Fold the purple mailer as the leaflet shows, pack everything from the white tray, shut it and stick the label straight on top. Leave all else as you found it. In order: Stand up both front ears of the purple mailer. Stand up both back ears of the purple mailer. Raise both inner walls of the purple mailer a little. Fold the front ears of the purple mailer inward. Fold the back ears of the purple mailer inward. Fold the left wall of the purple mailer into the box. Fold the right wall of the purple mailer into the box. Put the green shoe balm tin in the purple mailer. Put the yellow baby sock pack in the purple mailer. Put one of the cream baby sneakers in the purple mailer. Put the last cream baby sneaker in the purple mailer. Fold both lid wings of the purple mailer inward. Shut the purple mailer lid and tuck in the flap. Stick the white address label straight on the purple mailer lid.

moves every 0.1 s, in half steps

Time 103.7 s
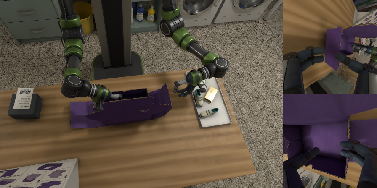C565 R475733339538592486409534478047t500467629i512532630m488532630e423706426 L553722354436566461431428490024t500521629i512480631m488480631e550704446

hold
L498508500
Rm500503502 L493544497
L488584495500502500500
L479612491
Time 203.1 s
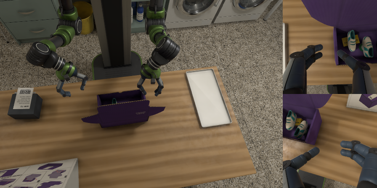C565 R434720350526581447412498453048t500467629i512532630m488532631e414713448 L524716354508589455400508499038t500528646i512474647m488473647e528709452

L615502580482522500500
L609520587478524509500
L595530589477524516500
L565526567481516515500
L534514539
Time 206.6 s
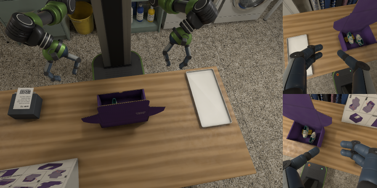C565 R434683350526581447412498453048t500467629i512532630m488532631e414675448 L545682371493580441401502515038t500528646i512473647m488473647e531676470

R511548425492470494500 L501544424491530504500
R516570392491458490500 L501564389489542507500i500495500
R517580379489454488500 L499572375487546507500t500502500
R518580377489452488500 L498574371487548507500m500499500
R519578380489452488500 L495570376485548508500
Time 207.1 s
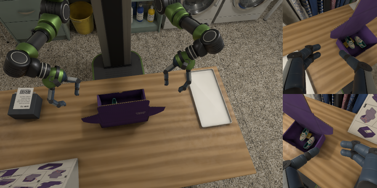C565 R437696331544576452426500433048t500467629i512532630m488532631e412671430 L545694351474576440408500539048t500533646i512468647m488469647e539671453

R528572391489454490500 L487564386485546508500
R537564405489460490500 L476556397487540505500
R556544440492472494500 L453538425491528504500
R570524473495484497500 L433520452
R581508502 L422506475
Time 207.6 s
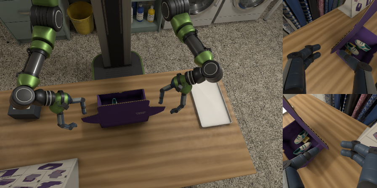C565 R446708313560570461445500416048t500467629i512532630m488532631e411658407 L539705331457570443421500561048t500533646i512468647m488468647e545661433

R579500512 L421500488
R559496515 L441498495
L467498498
R513498503
hold
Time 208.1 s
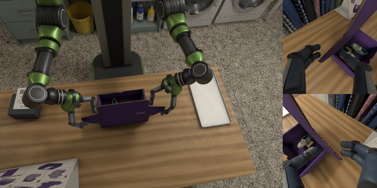C565 R457708315560570461446499416048t500467629i512532630m488532631e415659408 L528705329456570443421501561048t500533646i512468647m488468647e540662433

hold
hold
hold
hold
L499496504
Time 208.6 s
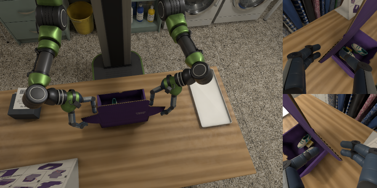C565 R457708315560570461446499416048t500467629i512532630m488532631e415660408 L528705329456570443421501561048t500533646i512468647m488468647e540662433

R501498504
hold
hold
L499498504
hold
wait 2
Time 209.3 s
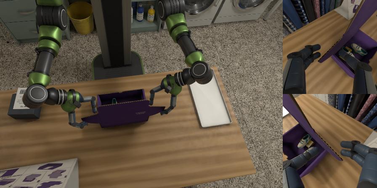C565 R457708315560570461446499416048t500467629i512532630m488532631e415660408 L528705329456570443421501561048t500533646i512468647m488468647e540662433

Rt500505500i500495500m500495500 Lt500495500i500505500m500505500
hold
Rt500505500i500495500m500495500 Lt500495500i500505500m500505500
Rt500505500i500495500m500495500 Lt500495500i500505500m500505500
Rt500505500i500495500m500495500 Lt500495500i500505500m500505500
Rt500505500i500495500m500495500 Lt500495500i500505500m500505500
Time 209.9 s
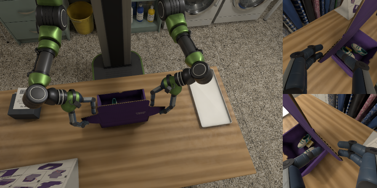C565 R457708315560570461446499416034t500474629i512525630m488525631e415660408 L528705329456570443421501561034t500526646i512475647m488475647e540662433

Rt500505500i500495500m500495500 Lt500495500i500505500m500505500
Rt500505500i500495500m500495500 Lt500495500i500505500m500505500
Rt500505500i500495500m500495500 Lt500495500i500505500m500505500
Rt500505500i500495500m500495500 Lt500495500i500505500m500505500
Rt500505500i500495500m500495500 Lt500495500i500505500m500505500
